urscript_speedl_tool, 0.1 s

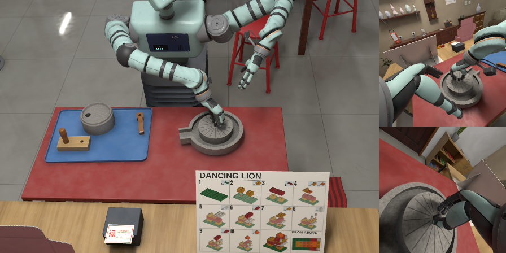R 29 1299 1262, -1 100 -5, 71 -3 -70, 19, tips 13 24 105, 18 55 106, 3 55 106. L 136 1161 1361, -51 86 6, 13 1 99, 81, tips 13 10 103, 18 -89 104, 3 -89 105. Base. Camera 1383, -4 72 69, 100 6 0

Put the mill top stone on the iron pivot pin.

speedl(in_tool([-0.001, -0.001, -0.099, 0.00, 0.00, 0.00]), a=5) # right
rq_move(109) # right
set_thumb([0.004, -0.055, 0.000]) # right
set_index([0.000, 0.053, 0.000]) # right
set_middle([0.000, 0.057, 0.000]) # right
speedl(in_tool([0.000, 0.000, 0.000, 0.00, 0.00, 0.00]), a=5) # left
rq_move(0) # left
set_thumb([0.000, 0.000, 0.000]) # left
set_index([0.000, 0.000, 0.000]) # left
set_middle([0.000, 0.000, 0.000]) # left
set_base([0.000, 0.000, 0.00])
